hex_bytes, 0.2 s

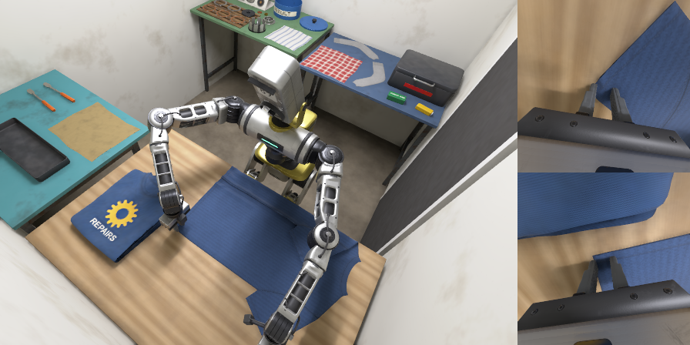R -237 1046 492, 0 100 0, 56 0 83, 23. L 123 1046 108, 0 100 0, 55 0 83, 25. Base. Camera 1841, 7 80 60, 100 -8 0

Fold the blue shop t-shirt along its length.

80481F802800800800D0E7FE821800800800800D54800800800
